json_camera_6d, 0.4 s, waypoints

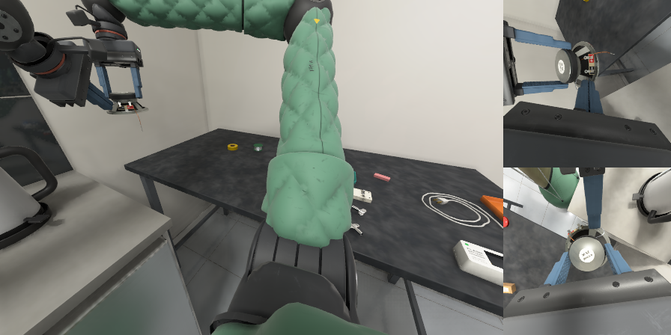R -352 -203 461, 4 97 25, -98 9 -19, 63. L -363 -159 417, -7 21 97, 5 98 -21, 0. Camera 378, 1 -88 -48
{"right": {"position": [-0.352, -0.203, 0.461], "rotation": [0.209, 0.237, -0.949, -0.977, 0.088, -0.193], "gripper": 0.063}, "left": {"position": [-0.363, -0.159, 0.417], "rotation": [0.996, -0.038, 0.076, 0.054, 0.976, -0.211], "gripper": 0.000}}

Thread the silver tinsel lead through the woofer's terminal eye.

{"right": {"position": [-0.351, -0.204, 0.460], "rotation": [0.208, 0.237, -0.949, -0.977, 0.088, -0.192], "gripper": 0.053}, "left": {"position": [-0.366, -0.161, 0.424], "rotation": [0.997, -0.046, 0.066, 0.059, 0.975, -0.215], "gripper": 0.004}}
